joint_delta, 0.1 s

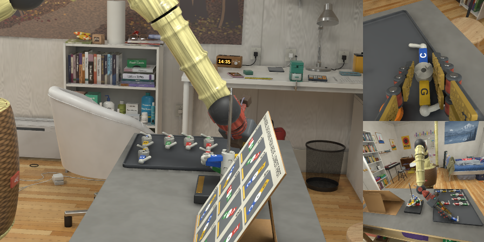R joints -5 62 10 74 89 46 44, 817 265 37, 33 74 -58, 91 -41 -1, 30. Torso joints 291. Camera 696 -1428 527, -5 97 -24, 100 6 3

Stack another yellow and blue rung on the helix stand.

R499494499504497500504470
